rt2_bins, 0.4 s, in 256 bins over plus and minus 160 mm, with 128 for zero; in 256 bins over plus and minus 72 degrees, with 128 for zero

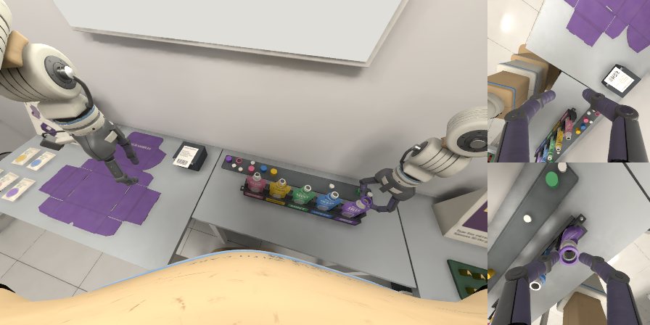R 295 -413 172, 0 0 -100, -92 -40 0, 28, tips 0 -22 146, 0 23 146. L 308 276 340, 0 0 -100, 95 32 0, 40, tips 0 29 146, 0 -28 146. Base. Head 0 55. Camera 88 -1 686, 57 0 -82, 0 -100 0

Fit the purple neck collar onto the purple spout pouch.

0 128 128 110 128 128 128 207 128 128 128 128 128 128 128 128 128 128 128 128 174 128 128 128 128 128 128 128 128 128 128 128
